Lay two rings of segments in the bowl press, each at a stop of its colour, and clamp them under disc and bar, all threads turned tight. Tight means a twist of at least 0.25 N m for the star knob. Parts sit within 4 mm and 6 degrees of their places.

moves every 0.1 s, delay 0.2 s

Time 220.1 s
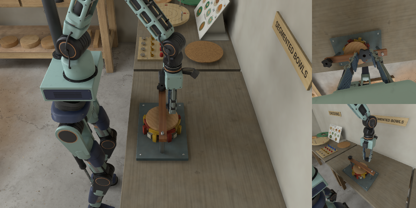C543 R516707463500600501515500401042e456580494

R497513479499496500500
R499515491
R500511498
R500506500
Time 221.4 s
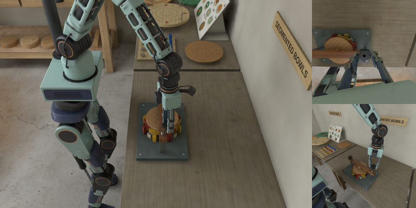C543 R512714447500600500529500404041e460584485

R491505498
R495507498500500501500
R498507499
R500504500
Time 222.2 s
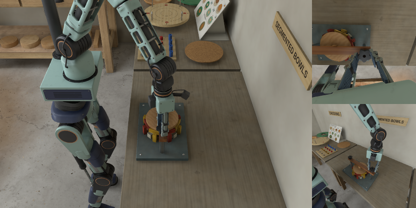C543 R507717446500600500529500404041e460584484

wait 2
R501500500
hold
R501500500
hold
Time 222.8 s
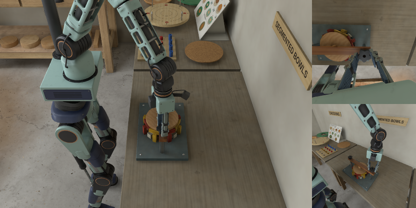C543 R508717446500600500529500404041e460584484

hold
R500501499
R500502499
R500502500
R500501500
R500501500
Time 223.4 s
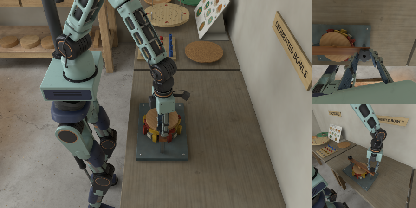C543 R508718445500600500529500404041e460584484

R500501500
hold
hold
hold
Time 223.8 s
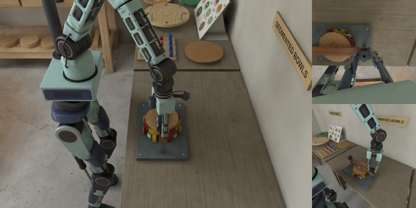C543 R508718445500600500529500404041e460584484

hold
R500503500
R500505500500501500500
R501504500500509499500
R501502500500520500500
R501502499500532500500
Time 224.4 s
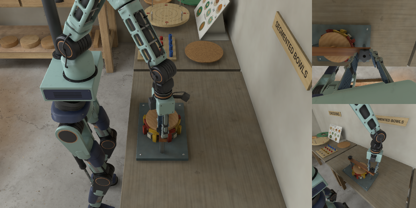C543 R508719445500600500527500404041e461585483

R501503499500542499500
R501503499500550500500
R501503499501554500500
R500503499501557499500
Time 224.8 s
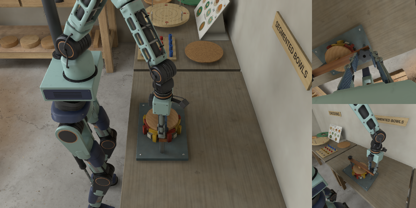C543 R508719445500600500476500403041e463585486

R500503499501557500500
R500503500501556500500
R500503500501556499500e513506515
R499503500501556499500
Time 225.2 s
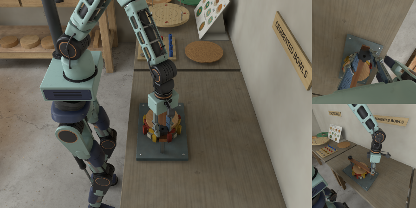C543 R508719445500600500412500452041e467586491

R499503500501556500500
R499503501501556500500
R499503501500557500500
R499503502500556500500
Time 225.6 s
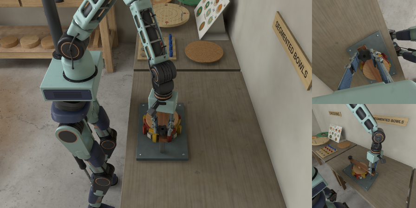C543 R508719445500600500406500533041e472589498

R499503502501557500500
R499503502501556500500
R499504503501555500500
R499504503501553500500
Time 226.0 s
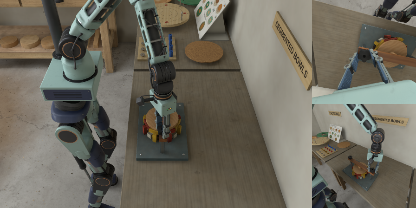C543 R507719445500600500461500592041e477592504

R500504503501547500500
R500504503501537500500
R500504503501527500500
R500504503501514500500
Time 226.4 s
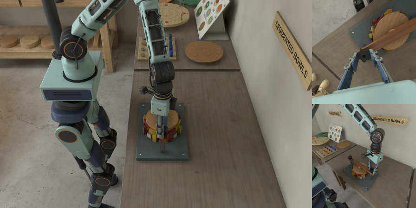C543 R507719445500600499533501594041e482597511

R500504503501505500500
hold
hold
R500504503501500500517
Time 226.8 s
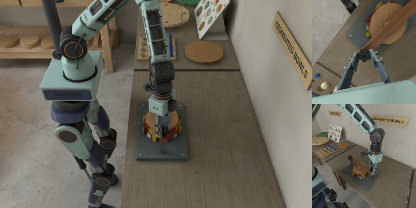C543 R507719445500600499550501587041e484598513

hold
hold
hold
R500498499500494500500
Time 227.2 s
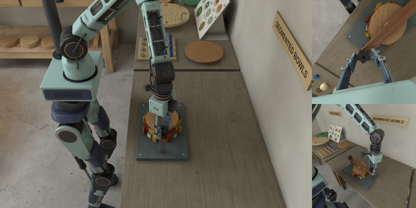C543 R507720445500600500550500587058e484599513

R501495499500484500500
R501495499500471500500
R501497499500459500500
R500499499500450500500e489490487
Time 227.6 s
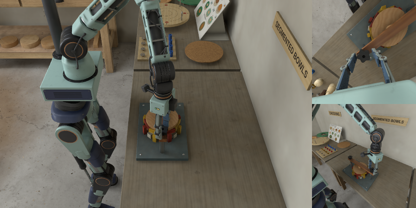C543 R507719445500600500535500594059e483597512

R500500499500445499500
R500500500500443499500
R500499500499444500500
R500500500499443500500
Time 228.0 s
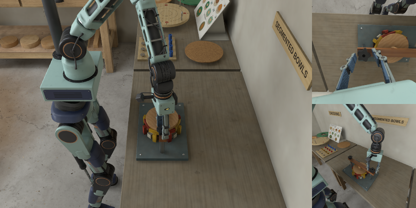C543 R507718445500600500451500587059e476592504

R500500500500442500500
R500500499500442500500
R500499500500443500500
R500499500500443500500
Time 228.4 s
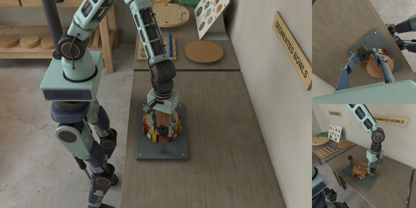C543 R507718445500600500402500520059e471588498

R500500500499443500500
R500500500499443500500
R500500500500442500500
R500500499500443500500
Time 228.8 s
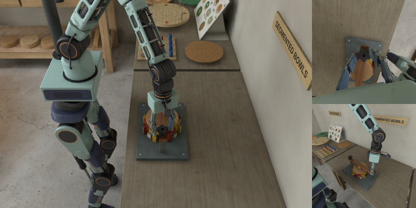C543 R508718445500600499415500448059e467586493

R500500499500443500500
R500500500500443500500
R500500500499443500500
R500500500499444500500
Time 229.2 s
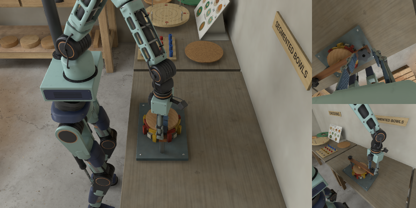C543 R508718445500600500485500401059e463585487

R500500500500443500500
R500500500500444501500
R499500500500446500500
R500500500500454500500
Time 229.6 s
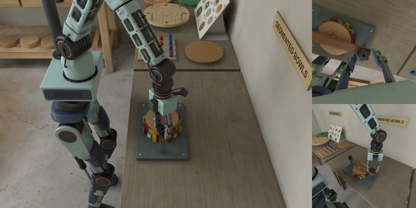C543 R508718445500600500564500423059e459584481

R500500499499465500500
R500500500499478500473
R500500500500491500500
hold
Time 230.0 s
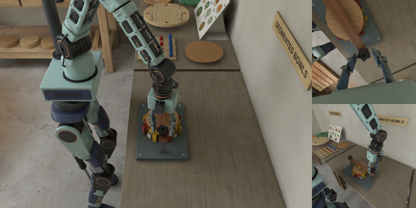C543 R508718445500600500597500475058e456584477

hold
hold
R501500500
R501500500500505500500
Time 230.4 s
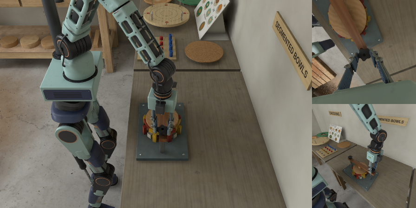C543 R507718445500600500598500479042e456584477

R501500500500514500500
R501500500500526499500
R501500500500537499500
R502500500500547499500
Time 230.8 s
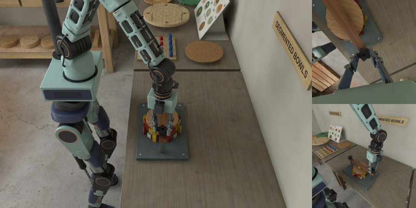C543 R507718445500600500594500466042e456584477

R502500500500553499500e511500513
R502500500500555499500
R502500500500555499500
R502500499500555499500
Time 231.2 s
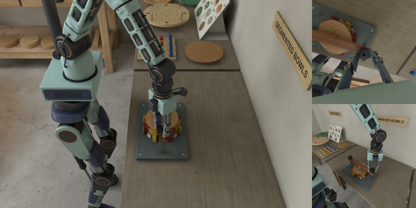C543 R507718445499600500549500413042e459584482

R502501499500555499500
R502501499500556499500
R502501498500556499500
R502501498500555499500
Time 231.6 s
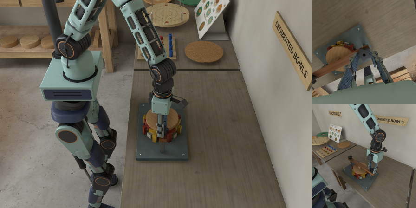C543 R507718446499600500469500405042e463585487

R502501498500557499500
R501501498500556499500
R501501498500555499500
R500501498500557499500e512506516
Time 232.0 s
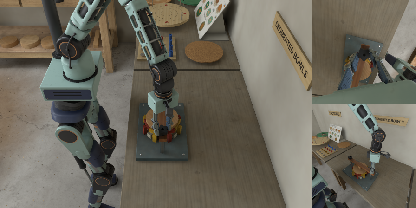C543 R508718446499600500409499458042e467586492

R500501498500557499500
R500501498500557500500
R499501499500556500500
R499501499500556500500
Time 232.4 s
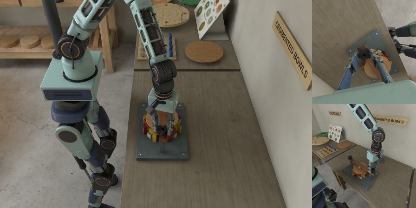C543 R508718445500600501408499539042e472589499

R499501499500556500500
R498502500500556500500
R498502500500555500500
R498502501500555500500
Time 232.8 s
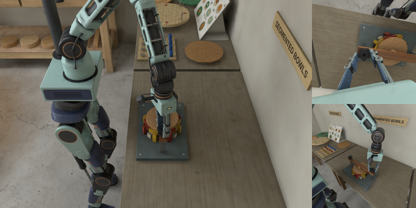C543 R508718445500600500467500594042e477592505

R499502501501555500500
R499502502501554501500e516518517
R499502502501550500500
R499502502501543500500
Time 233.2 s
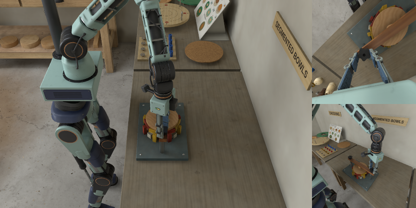C543 R508718444500600499547500588042e483597512

R500502502501531500500
R500502503501519500500
R500502503501508500500
R500502503501502500500
